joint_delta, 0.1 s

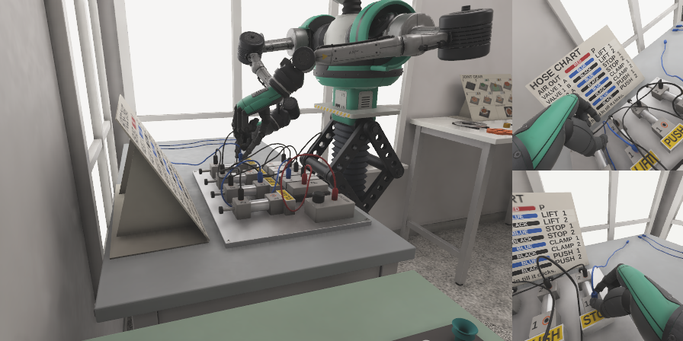R joints 90 -1 -126 104 -153 85 -1, 423 103 72, 44 45 -77, 78 -63 7, 0, tips 16 40 124, 16 62 128, 7 45 63, -10 43 56, -22 42 51. L joints 41 88 -49 115 77 -40 23, 467 329 175, 5 -15 -99, -98 18 -7, 15, tips 15 -26 124, 15 -68 125, 6 -44 74, -10 -40 66, -21 -39 59. Torso joints 350. Base. Camera 693 1118 365, -28 -91 -31, -96 29 0

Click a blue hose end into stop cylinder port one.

R502502501504500502501500t500499500i499501500m500500500r500500500l500500500 L500500500500500501500499t500500500i500501500m500500500r500500500l500500500 B500500500
